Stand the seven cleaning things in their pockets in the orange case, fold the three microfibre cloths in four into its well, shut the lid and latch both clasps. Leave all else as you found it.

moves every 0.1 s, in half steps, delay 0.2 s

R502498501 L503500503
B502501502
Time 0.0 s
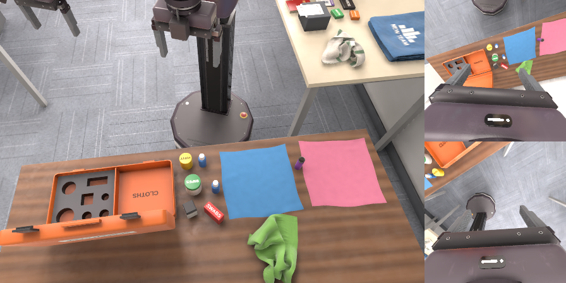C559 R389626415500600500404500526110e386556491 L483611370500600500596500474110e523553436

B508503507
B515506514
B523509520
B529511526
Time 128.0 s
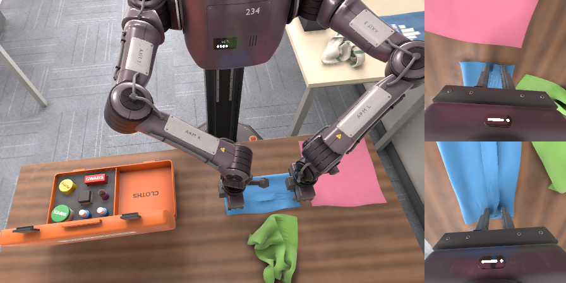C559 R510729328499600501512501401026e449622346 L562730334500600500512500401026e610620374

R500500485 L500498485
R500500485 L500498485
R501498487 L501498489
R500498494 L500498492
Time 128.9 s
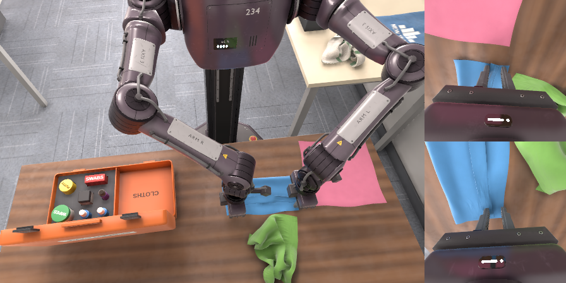C559 R510729323500600501512501401026e451622346 L563729329500600500512500401026e608620372

R498488509
R497492513
R496498516
R497502513
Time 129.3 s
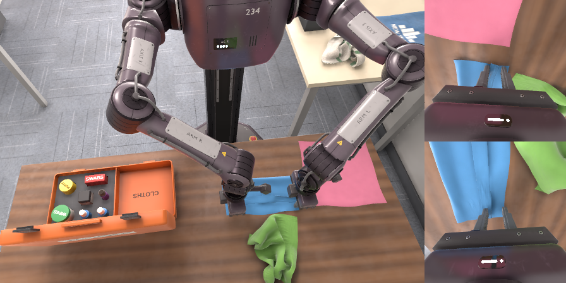C559 R510728324500600500512500401040e450621346 L563729329500600500512500401026e608620373

R498506509
R499506504
R499506502
R499506502 L499500502
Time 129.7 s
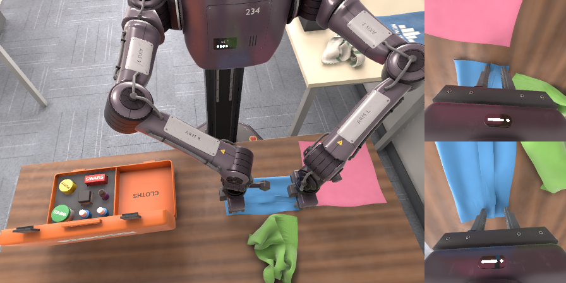C559 R510729326500600500512500401040e449622346 L563729329500600500512500401026e608620373

hold
R499500502 L499500502
R499500502
hold
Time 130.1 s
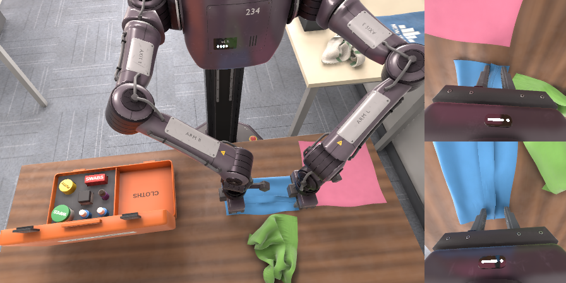C559 R510730326500600500512500401040e450622346 L563730329500600500512500401026e608620373

R499498498 L499498498
R500498494 L501498496
R500498492 L500498494
R500498492 L500498494
R500496492 L500496494
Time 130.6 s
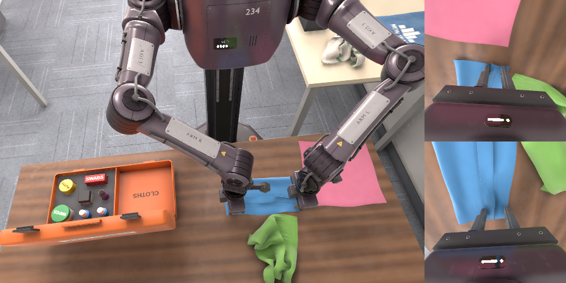C559 R510730324500600500512500401040e450622346 L563730328500600500512500401026e607620372

R500496492 L500494494
R500494492 L498492494
R498492494 L498492494
R500490494 L500492492
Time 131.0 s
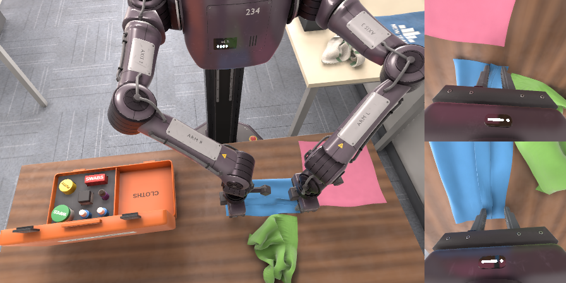C559 R511729322500600500512500401040e451622346 L563729326500600500512500401026e606620372

R500492494 L500492494
hold
L500498500
hold
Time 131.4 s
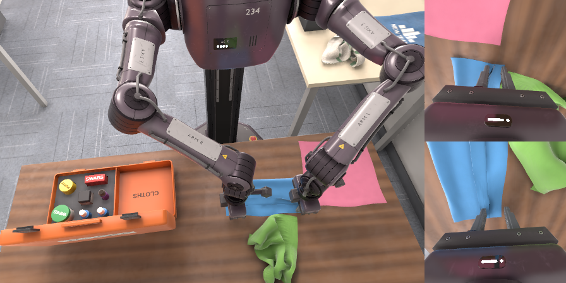C559 R511728321500600500512500401040e451621346 L563728324500600500512500401026e606620371

hold
R498498501
hold
R497498505 L497500505
R492498510 L495502505
R492498515 L495502505e493500496
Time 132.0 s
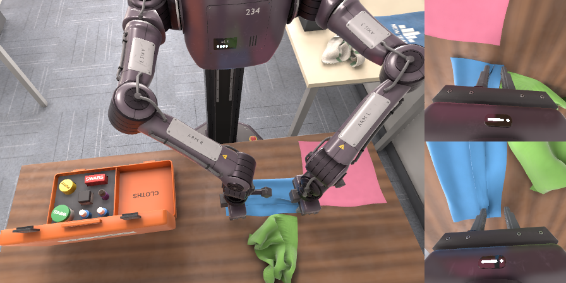C559 R511728321500600500512500401040e451621346 L563728324500600500512500401026e606620371

R493500519 L496502507e493494496
R492502517 L495500505498502501474e495500495
R494502514 L497500505
R495504512
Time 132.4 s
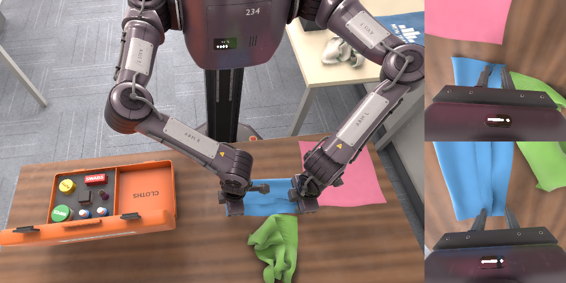C559 R509728324500600500512500401040e449621346 L562729325500600500511500401026e606619371

hold
R499502502
R499502502
R499502502
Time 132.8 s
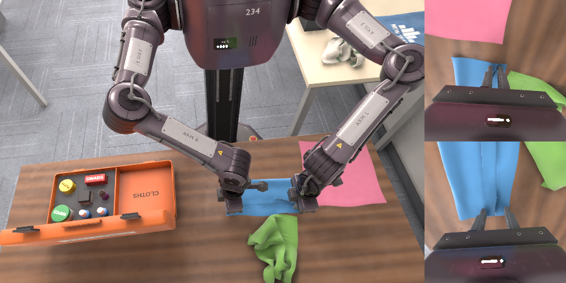C559 R509729325500600500512500401040e448622346 L562729325500600500511500401002e606619371

R499502502
hold
hold
hold
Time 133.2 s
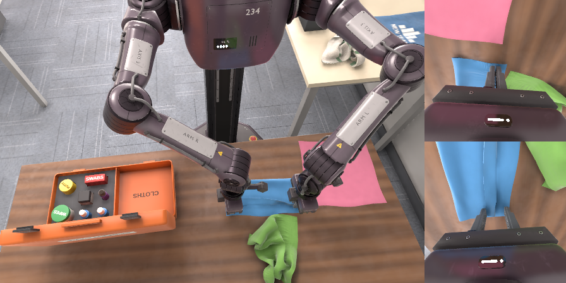C559 R509730325500600500512500401040e448622346 L562729325500600500511500401002e606619371

hold
hold
hold
R501500502
hold
L501498502
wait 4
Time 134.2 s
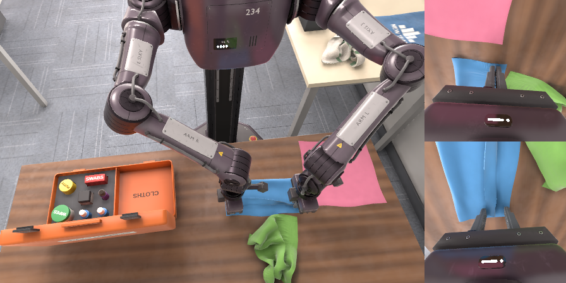C559 R509730325500600500512500401040e448622346 L563729325500600500511500401002e606619371

hold
hold
R498500501
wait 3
R501500502
hold
R499500502
hold
hold
L498496501504500499500
L500494500510500499500
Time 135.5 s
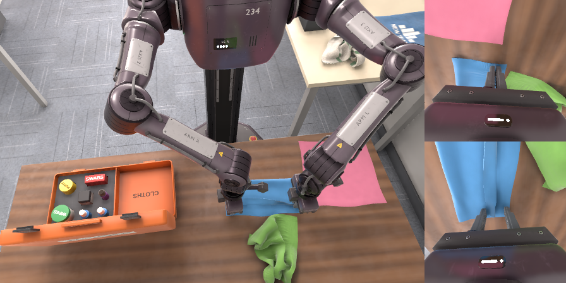C559 R509730325500600500512500401040e449623346 L563729325500600500511500401002e606619371

L501492498517498502500
L501492496521498502500
L501492496521500502500
L499490498521500502500
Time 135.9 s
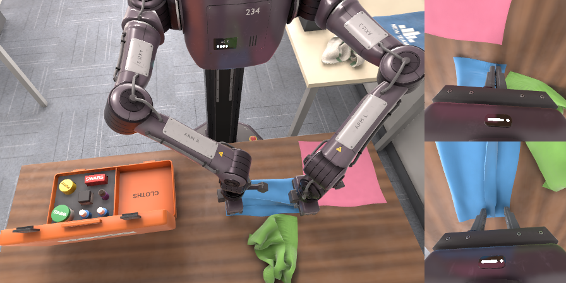C559 R509730325500600500512500401040e449623346 L563728324499600509512509401002e601620368

L501490498523500502500
L501490496521500502500
L499490498517500502500
L500492500513500501500
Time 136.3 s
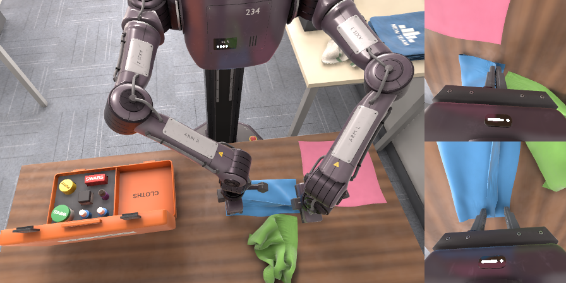C559 R509730325500600500512500401040e449623346 L563726323497596527511527404002e590622364

hold
L501496504502500499500
L501498504
hold
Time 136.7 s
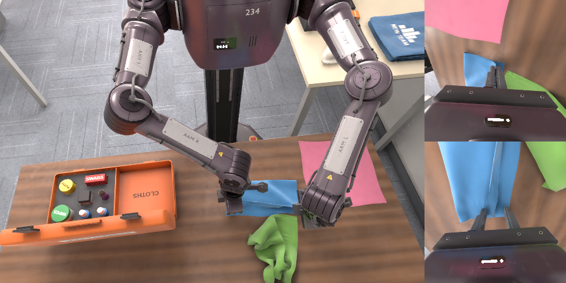C559 R509730325500600500512500401040e448623346 L563725322496594534511534407002e584623362

hold
hold
hold
L502498506
hold
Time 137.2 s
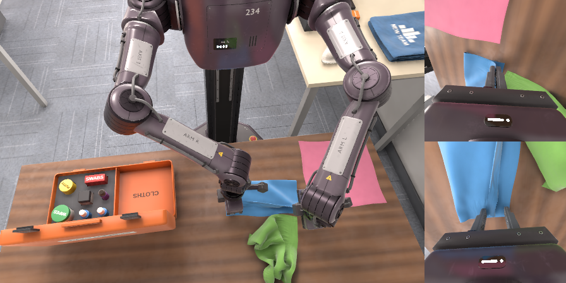C559 R509730325500600500512500401040e448623346 L563725322496594534511534407002e584623362

hold
hold
R499496502
R499492502502498499500
R499490502
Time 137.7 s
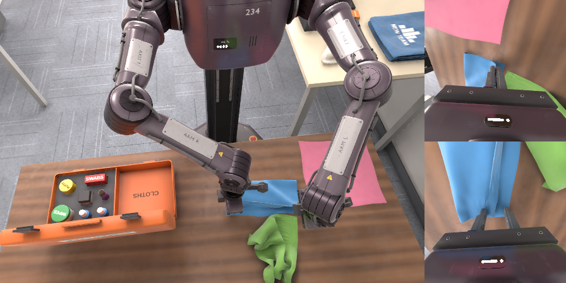C559 R509730325500600500512500401040e448622346 L563725322496594534511534407002e584623362

R499488504500500500500
R500488506
R500492508
R498496509
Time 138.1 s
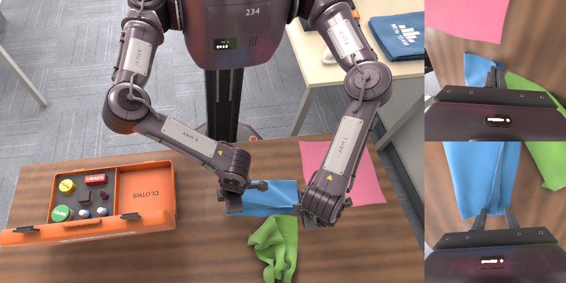C559 R509728326500600501512500401040e448621346 L563725322496594534511534407002e584623362

hold
hold
hold
R505500505
R512502505498502501500
